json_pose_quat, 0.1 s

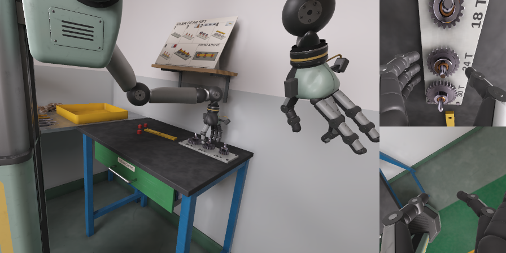R 478 -426 1066, 42 -3 -91, -9 -100 -1, 50, tips 0 -35 145, 23 102 129, 0 33 147, -23 103 129. L 625 110 843, 1 -1 -100, -95 -32 -1, 80, tips 0 49 145, 23 -47 147, 0 -48 147, -23 -48 147. Base. Camera 36 -644 1153, 51 82 -25, 86 -49 11
{"right": {"position": [0.478, -0.426, 1.066], "rotation": [0.007, 0.975, -0.046, 0.217], "gripper": 0.050, "thumb": [0.000, -0.035, 0.145], "index": [0.023, 0.102, 0.129], "middle": [0.000, 0.033, 0.147], "ring": [-0.023, 0.103, 0.129]}, "left": {"position": [0.625, 0.110, 0.843], "rotation": [0.001, -0.814, 0.581, -0.008], "gripper": 0.080, "thumb": [0.000, 0.049, 0.145], "index": [0.023, -0.047, 0.147], "middle": [0.000, -0.048, 0.147], "ring": [-0.023, -0.048, 0.147]}, "base": [0.000, 0.000, 0.000]}

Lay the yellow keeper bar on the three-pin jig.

{"right": {"thumb": [0.000, -0.034, 0.145], "index": [0.023, 0.103, 0.129]}, "left": {"position": [0.619, 0.126, 0.856], "rotation": [0.001, -0.814, 0.581, -0.007], "gripper": 0.079}}
